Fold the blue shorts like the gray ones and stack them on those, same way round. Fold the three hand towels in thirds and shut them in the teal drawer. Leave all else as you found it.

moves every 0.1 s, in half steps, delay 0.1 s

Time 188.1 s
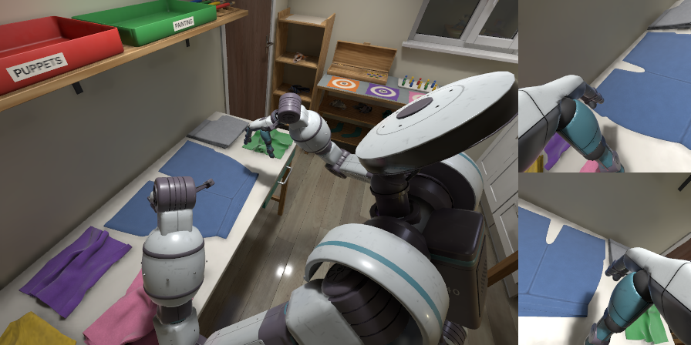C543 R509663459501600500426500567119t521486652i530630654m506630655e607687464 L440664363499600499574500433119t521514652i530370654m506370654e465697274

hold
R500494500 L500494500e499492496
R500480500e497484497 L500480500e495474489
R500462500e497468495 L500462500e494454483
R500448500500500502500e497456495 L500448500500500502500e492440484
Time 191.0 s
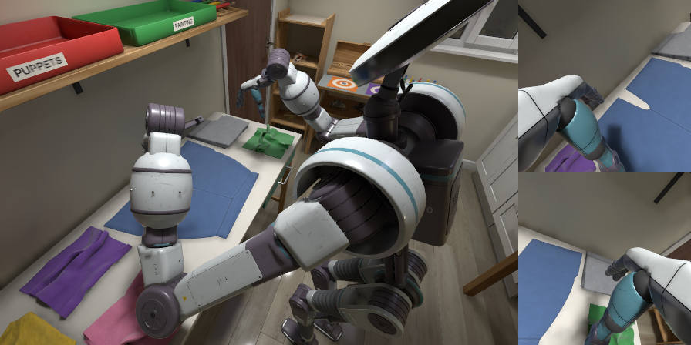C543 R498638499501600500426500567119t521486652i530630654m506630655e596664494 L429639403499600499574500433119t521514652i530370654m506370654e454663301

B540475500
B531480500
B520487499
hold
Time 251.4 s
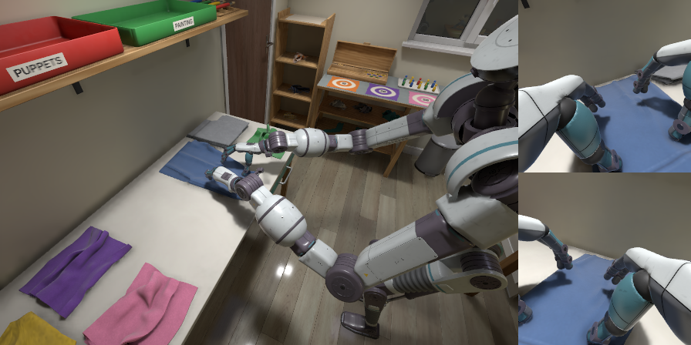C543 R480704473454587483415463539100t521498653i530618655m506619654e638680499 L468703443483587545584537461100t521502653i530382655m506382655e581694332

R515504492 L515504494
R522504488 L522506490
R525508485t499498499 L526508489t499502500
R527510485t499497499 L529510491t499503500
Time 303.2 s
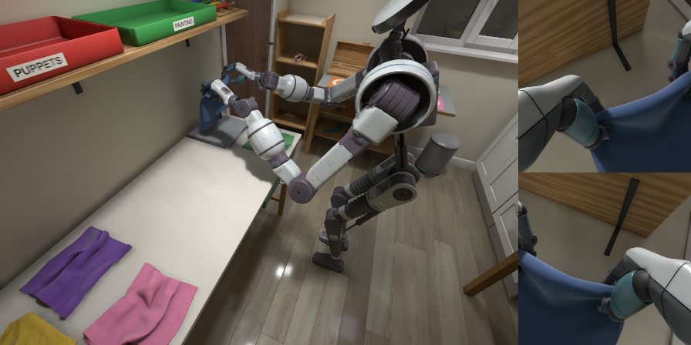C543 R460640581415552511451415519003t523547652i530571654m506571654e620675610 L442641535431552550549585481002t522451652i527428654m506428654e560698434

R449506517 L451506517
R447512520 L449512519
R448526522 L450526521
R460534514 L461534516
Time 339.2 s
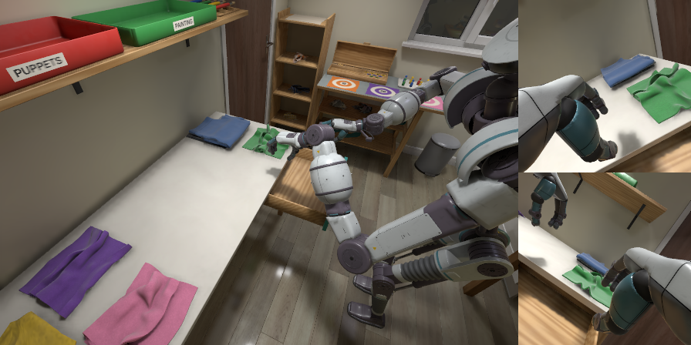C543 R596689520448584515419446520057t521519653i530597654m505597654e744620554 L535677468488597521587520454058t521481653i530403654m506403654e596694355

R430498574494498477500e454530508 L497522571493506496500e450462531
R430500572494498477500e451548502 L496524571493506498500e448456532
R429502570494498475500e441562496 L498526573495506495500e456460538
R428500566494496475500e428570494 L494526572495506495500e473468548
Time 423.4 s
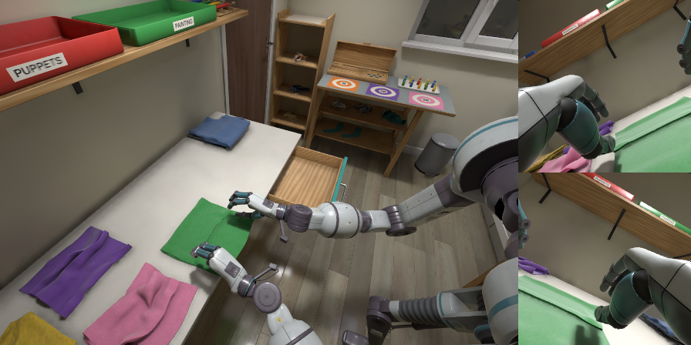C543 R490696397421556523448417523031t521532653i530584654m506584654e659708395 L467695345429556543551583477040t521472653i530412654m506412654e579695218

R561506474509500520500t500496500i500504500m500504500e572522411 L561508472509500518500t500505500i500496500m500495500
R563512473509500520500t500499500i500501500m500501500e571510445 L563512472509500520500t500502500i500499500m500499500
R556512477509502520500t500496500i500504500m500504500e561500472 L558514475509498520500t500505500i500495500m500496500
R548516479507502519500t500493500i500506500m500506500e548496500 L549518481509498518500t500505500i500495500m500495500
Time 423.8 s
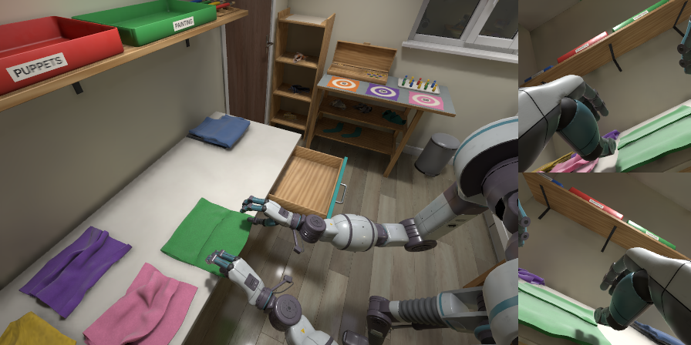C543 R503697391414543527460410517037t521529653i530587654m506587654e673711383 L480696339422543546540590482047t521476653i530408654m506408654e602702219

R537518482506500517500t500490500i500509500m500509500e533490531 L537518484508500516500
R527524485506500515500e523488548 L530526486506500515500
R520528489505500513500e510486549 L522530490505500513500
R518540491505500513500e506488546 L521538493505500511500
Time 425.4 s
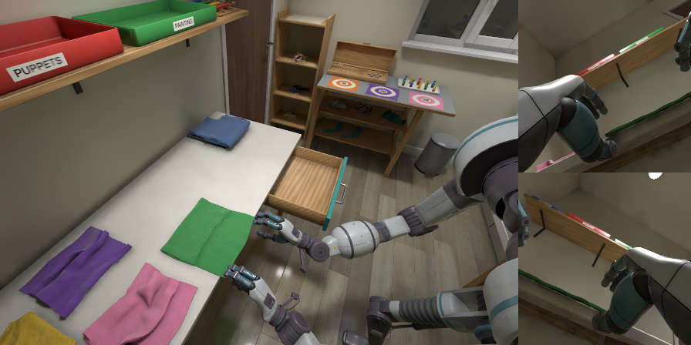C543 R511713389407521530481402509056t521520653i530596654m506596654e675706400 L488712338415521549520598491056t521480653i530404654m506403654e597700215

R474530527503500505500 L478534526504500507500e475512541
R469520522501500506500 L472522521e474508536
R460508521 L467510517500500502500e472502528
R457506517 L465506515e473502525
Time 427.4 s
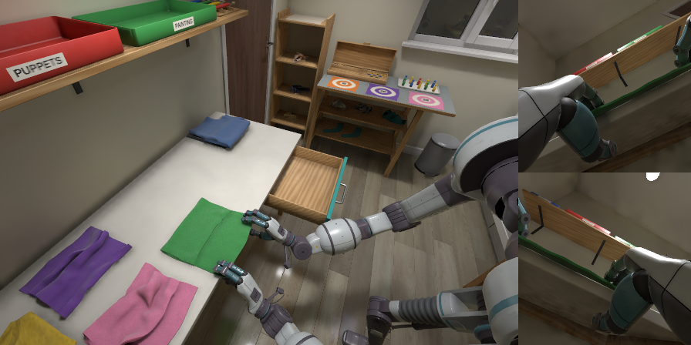C543 R499720397406517530484401507056t521520653i530596654m506596654e660705403 L478719345415517549516599493056t521480653i530404654m506403654e588702227

hold
R500504500 L500502500m500501500
hold
R500504500 L500502500
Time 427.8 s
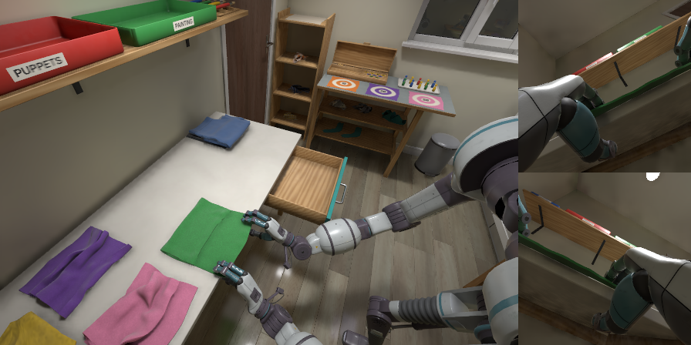C543 R499721397406517530484402507056t521520653i530596654m506596654e660705403 L478720345415517549516599493057t521480653i530404654m506403654e588702227

hold
R500504500 L500502500
hold
R498504500 L500502500t500500501m500502500
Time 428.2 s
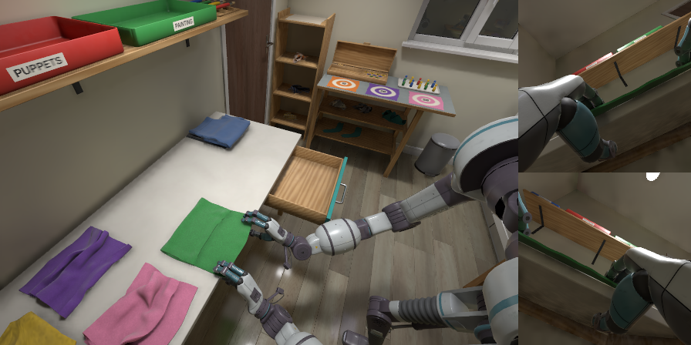C543 R499721397406517530484401507056t521520653i530596654m506597654e660705403 L478720345415517549516599493057t521480653i530404654m506403655e588702227

R498504500
hold
R500502500
Rm500498500 Li500501501
hold
L500502500
R504502499 L502502500i500501500
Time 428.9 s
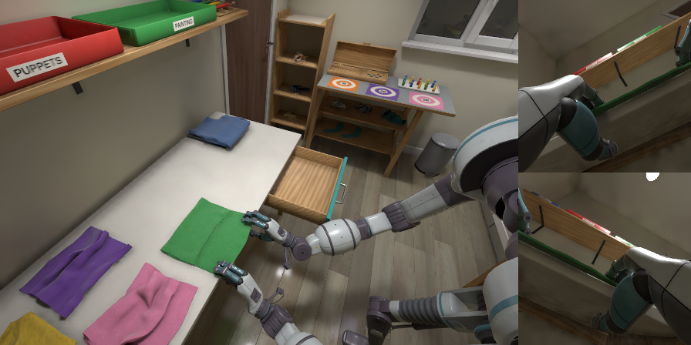C543 R499722397406517530485401507057t521519653i530597654m506598655e660705403 L478720345415517549516599493057t521480654i530403655m506403655e588702227

R509502496 L506502499m500503499
R515502494m501497499 L511502495
R518500491 L515502492
R520500491m501496499 L516500492i500502499m501504499
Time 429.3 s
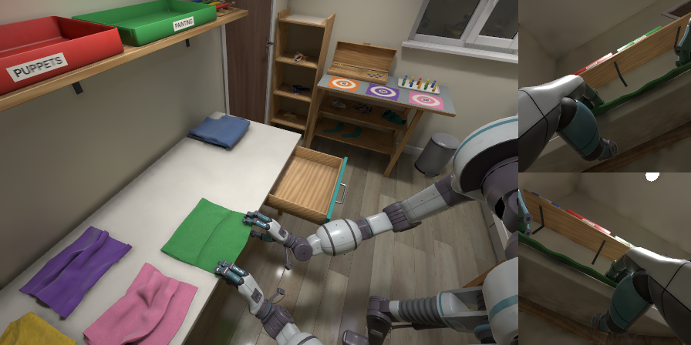C543 R501722396406517530484401507057t521519653i530597654m506598655e661705403 L479720344415517549516599493057t521480654i530403655m506403655e589702226

R520500491i500498500 L515500494
R515502494 L513502495
R511502495i500498501m499496500 L509502496
hold
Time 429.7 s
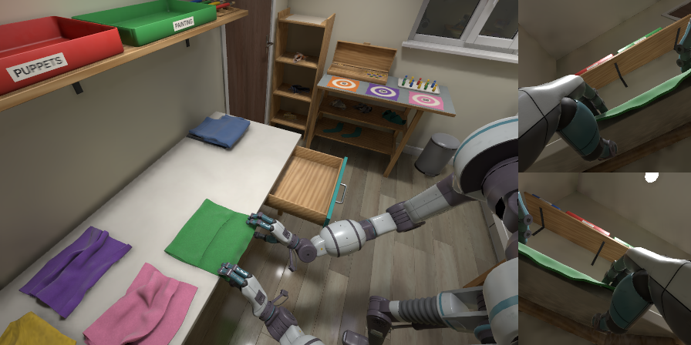C543 R505721395406517530484401507057t521519653i530596655m507597654e665705403 L482720343415517549516598493056t521480654i530404654m507403654e591702224

Lm499504500
Rm500496499 L500502502
Ri500499499
Rt500501500i500496499 Lt500499500
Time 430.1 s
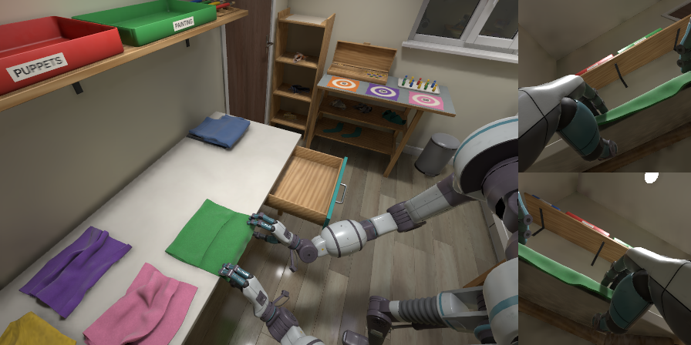C543 R505721394406517530485401507056t521519653i530596655m506597655e665705403 L483720343415517549516599493056t521480654i530404654m506403655e591702224

R501502498m500498499 L500502500m500502499
R501500498t501509499i500492499m500496499 L500500500t501490499i500506500m500504499
R503498497t500502500i500498500m500499500 L502498500t500498499i500502500m500501499
R503498497t500504500i500495500 L504496499t500496500i500505500m500501500
R505498497t500502500i500501500m500501500 L504496499t500497500i500505500
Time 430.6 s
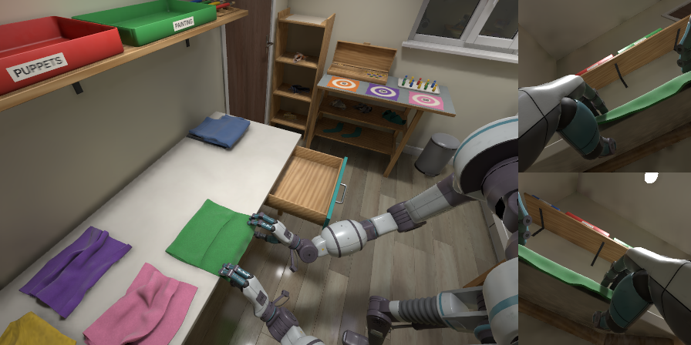C543 R506721394406517530485401507049t522524653i530593655m506595654e666705403 L483719343415517549516599493049t522475653i530406655m506404654e591702223

R506494499t500503500 L504494499t500497500
R504494499t500503500 L504494499t500496500i500505500
R504492499t500504500 L503494497t500497500i500506500
R504492499 L501492498t500497500i500506500
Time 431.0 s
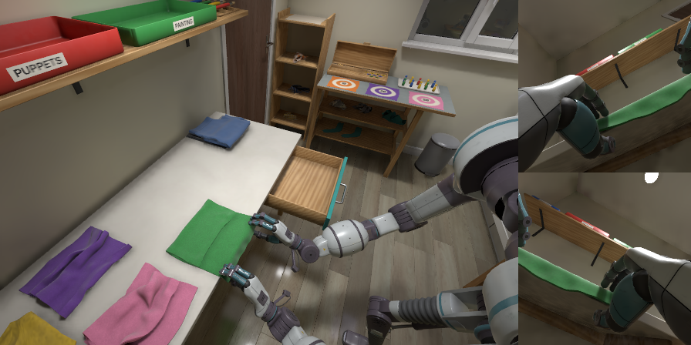C543 R507720394406517530484402507047t522527653i530594655m506596654e667705403 L484718342415517549516598493044t522472653i530411655m506404655e592701222

R502494500t500503500 L502492500t500497500i500506500
R502494500t500505500 L502494500t500497500i500506500
R502494500t500501500i500498500m500499500 L502496500t500496500i500506500
R502494500t500508498i500492499m500496499 L500494498t500494500i500506500
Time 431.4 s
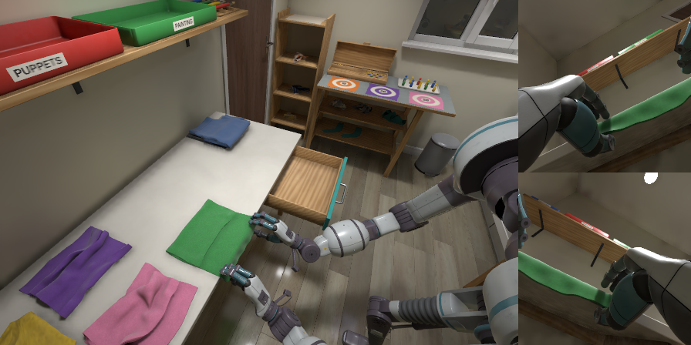C543 R507718393406517530484402507043t522532653i530594655m506596654e668705403 L484717342415517549516598493037t522469653i530418655m506404655e592701222

R500494500t499499500i500498500m500498500 L500494500t500496500i500505500
R500494500t499501500i500497500m500496500 L500494500t500494500i500505500
R502494500t500503501i500496500m500494500 L502494500t500497500i500505500
R501494498t500508501i500491500m500490500 L501492498t499494500i500505500
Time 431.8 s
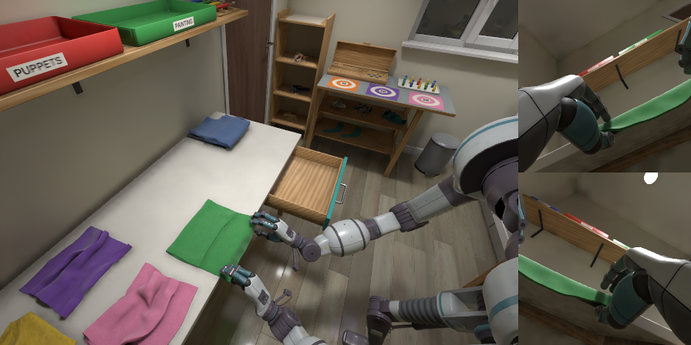C543 R507717393406517530484401507037t521533653i530590655m506592654e669705403 L484716342415517549516598493028t522463653i530424655m506404655e592701221

R501494498t500502500i500496500m500496500 L501494498t499497500i500505500
R502494500t500502500i500496500m500496500 L500494500t500497500i500506500
R502494500t500503500i500495500m500496500 L500494500t500497500i500507500
Rt500502500i500495500 Lt500496500i500507499
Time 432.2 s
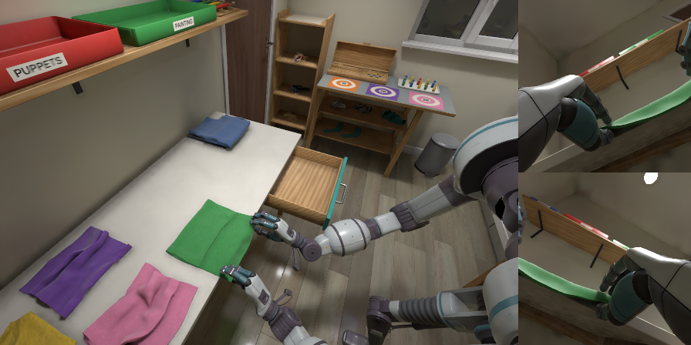C543 R508716393406517530484402507026t522538653i530583654m506585654e669705403 L485714342415517549516598493021t521459653i530431655m506404655e593701220

R500498500t500503500i500495500m500496500 Li500507499
Rt500503500i500495500m500496500 Lt500496500i500506499
Ri500495500m500496500 Lt500495500
Rt500503500i500495500m500496500
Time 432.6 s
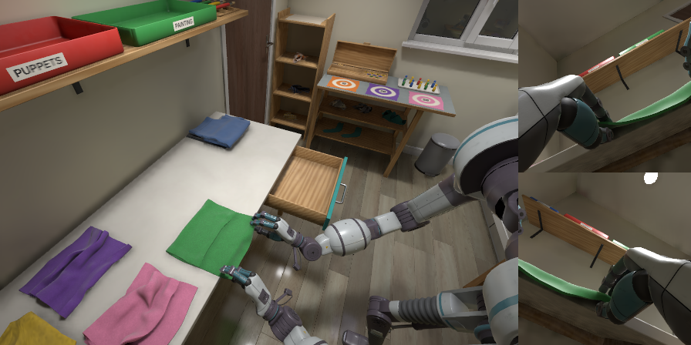C543 R508715393406517530484402507017t522541653i530577655m506580654e669705403 L485714342415517549516598493017t521457654i530436655m506404655e593701220

Rt499504500i500495500m500496500 Lt500494498i500506498m500502500
Ri500495500m500496500 Lt502480493i499515494m500507499
Rt500504500i500494500m500496500 Lt504467486i498524489m500512497
Rt500505500i500494500m500496500 Lt505461482i497528487m501512497
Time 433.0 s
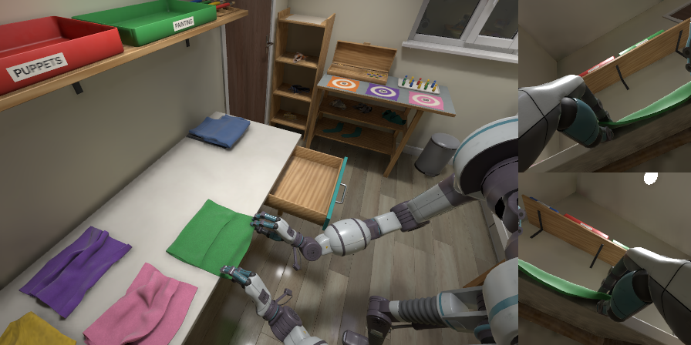C543 R508715393406517530484401507009t521544653i530572655m506575654e669705403 L485714342415517549516598493014t522456654i530436655m506406654e593701220

Rt500506499i500493499m500495500
Rt500507499i500492499m500495500 Lt505463483m500504499
Rt500503499i500497499m500495500 Lt505462483i497527487
Ri500497499m500495500 Lm500502500
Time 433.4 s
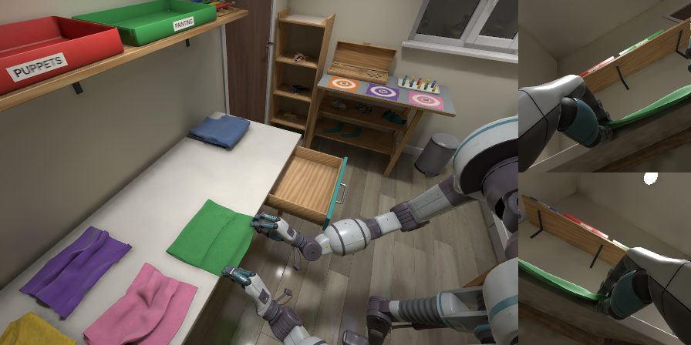C543 R508715393406517530484401507004t521544654i530568656m506570655e669705403 L485714342415517549516599493005t521453653i531437655m506418651e593701220

Rm500494500
Rm500494500 Lt505462482
Rm500493499 L500500500
Rt502516495i499489496m500494497 Lm500501499
Rt503529489i499480492m501490494
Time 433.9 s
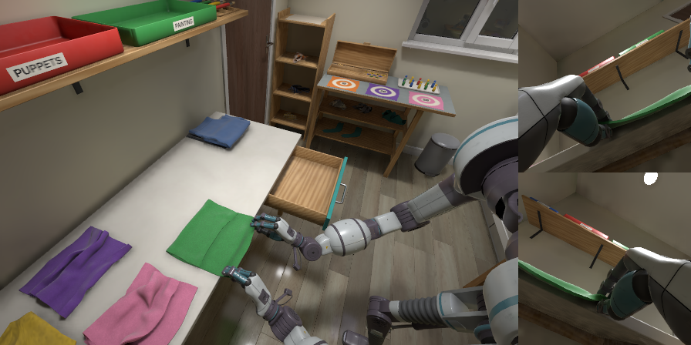C543 R508715393406517530485401507003t521543654i530568656m505566656e669705403 L485714342415517549516599493004t521452653i530436655m506420651e593701220

Rt505541481i498472487m501486491 Lm500501500
hold
hold
Rm503487493 Lt505462482
R502502500500500498500 L502498500
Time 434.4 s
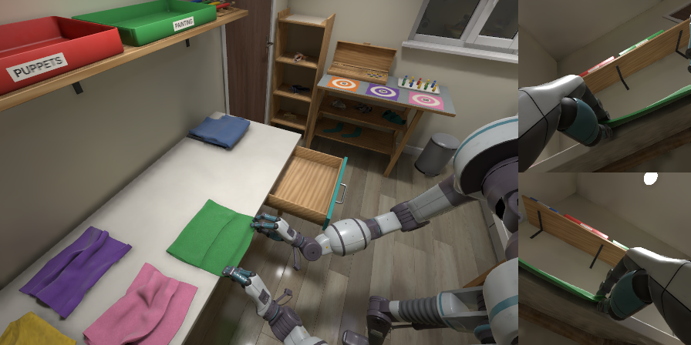C543 R508715393406517530485401507000t520546653i531566655m503565655e669705403 L485714342415517549516599493003t521452653i530436656m506421651e593701220

R510496498499500496500 L509496496500500498500
R517490494499498496500e527502493 L518492491497502497500
R522486490499498494500e532500490 L526490489497502495500
R528486487498500492500e536500489 L530490486499500494500e536498480
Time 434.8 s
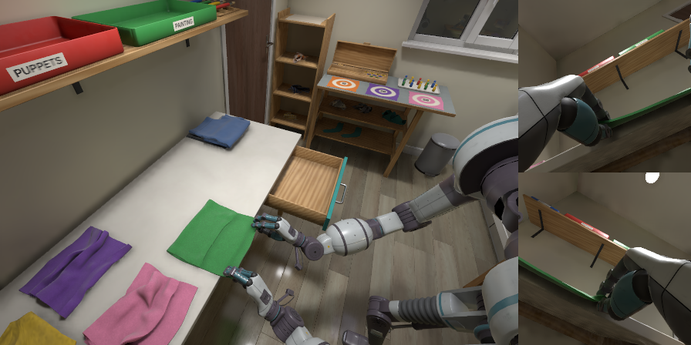C543 R510714392406519529482402507000t520546653i531566655m506565655e674705402 L487713341415519550517598492003t521452653i530435656m506421651e595700217

R535486485495500489500 L535490485497500488500
R543490483492500485500 L541490481494500485500
R546486480492500485500 L546488480492500484500
R546488478494502483500 L546490478492498484500
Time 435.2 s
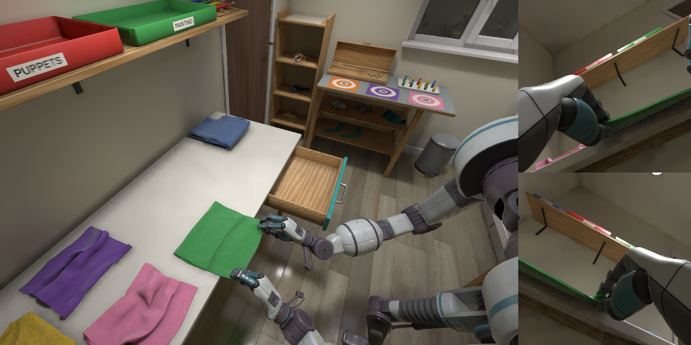C543 R518712389409529529473404512000t520546654i531566655m506565655e685705398 L495711337417528549526596488003t521452653i530435656m506421651e606699211

R535490485494502483500 L537488482492498484500
R522486490491500482500e544506439 L522484490491500482500
R508482498491500480500 L505480497491500480500
R498474500490500478500t506540482 L496476499492500477500
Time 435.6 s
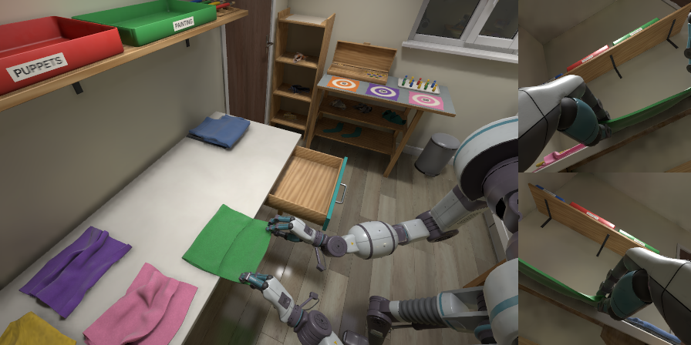C543 R524710386413540527463409516000t520545654i531566655m506565655e693705390 L501709334421540546537591483003t521451653i530435656m506421651e616700210

R493470504491500480500e498512436 L492470500493500479500e532514529
R488466503491500482500 L490464502493500481500
R486468503493500481500 L487466505491500482500
R481468505492500477500 L482468509490500478500
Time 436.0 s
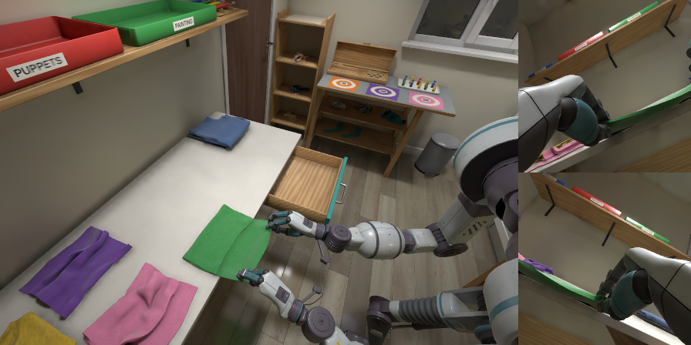C543 R523704386420556524449417523000t520545654i531565655m506565654e692707383 L500703335429555544551583478003t521451653i530435656m506421651e617700211

R477466508489500474500 L476466510487500474500
R471462509486498470500e422478617 L472462511486500470500
R468464510485498467500e410476608 L468464512486502469500
R462466514485498465500e399476588 L461466516485502467500
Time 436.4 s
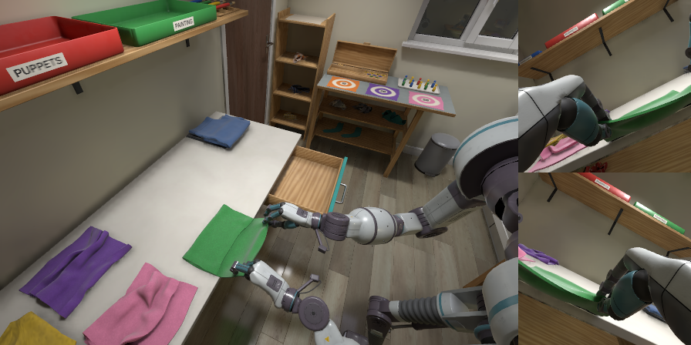C543 R519698388430569520437428528000t520545654i531565655m506564654e682705399 L496697336438569539563572472003t521451653i530435656m506421651e597694205

R456470515485498465500e392478569 L455468518485502465500
R451472517485500467500e388476553 L454472520485500465500
R451480519485500467500e389476541 L452478521485500467500
R451488519485498467500 L450486521485502467500
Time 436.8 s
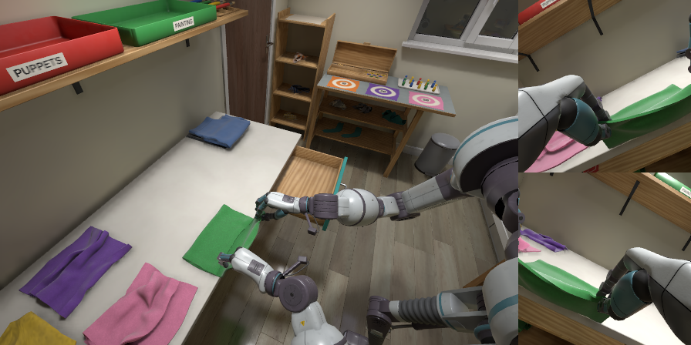C543 R511693391448585512422448535000t520545654i531564655m506564654e661701414 L488692339457585530578552466002t520451653i530435656m506421651e570686207

R450496521485498467500 L450496521485502467500
R448498522485500467500 L450500521485500467500
R448504522485500467500 L450504521485500467500
R451508519485500467500 L450506521485500467500
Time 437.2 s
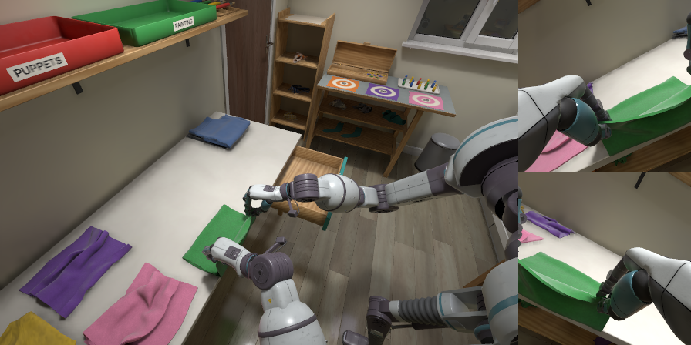C543 R500692395473596501412475539000t520544654i531563654m506563654e634694419 L477691344481596520588525461002t520451653i530435656m506421651e549678221

R455510518486500469500 L454510520485500467500
R461512516487500472500 L461514516488500470500
R465516515490500476500 L467516515490500476500
R470522512490500478500 L470522512490500478500
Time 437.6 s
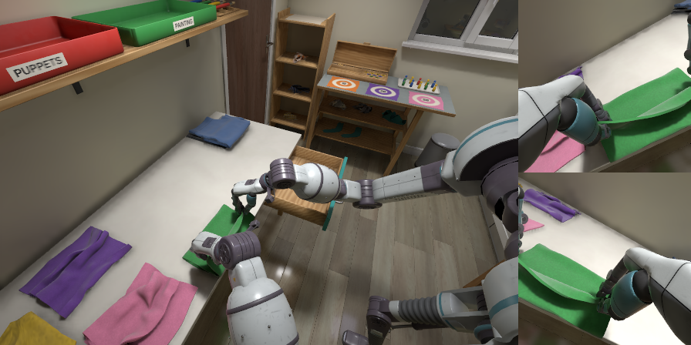C543 R492695398494599491409498541000t520544654i531563654m506563653e619689418 L469694347503599510591501459002t520451653i530435656m506421651e538674233

R471526509490500478500 L472526511491500480500
R474532511490500478500 L476532510491500480500
R478536510493500479500 L480536509491500480500
R487526507495500487500 L485526506492500485500
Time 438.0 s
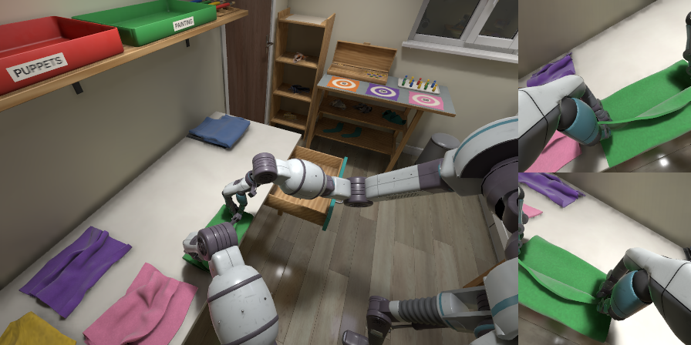C543 R487700400509598485410514540000t520544654i531563654m506563653e611685417 L465699349517598504590486460002t520451653i530435656m506421651e535673240

hold
R500498500500500500500
hold
hold
